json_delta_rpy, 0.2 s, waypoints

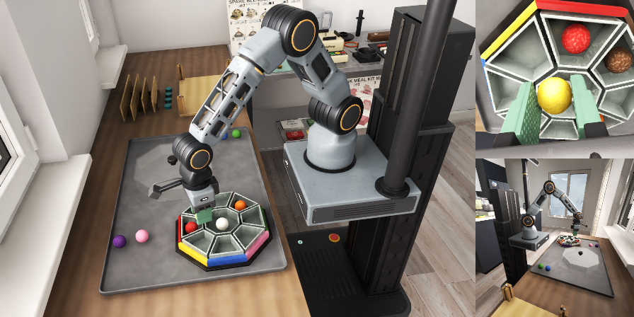R 460 202 102, 0 0 -100, 28 -96 0, 33. Base. Camera 419 869 753, -7 -80 -59, -99 12 -5

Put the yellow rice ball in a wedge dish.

{"arm": {"position": {"x": 7.7, "y": 31.4, "z": -18.1}, "rotation": {"roll": 0.3, "pitch": -0.2, "yaw": 0.0}, "grip": 0.33}}
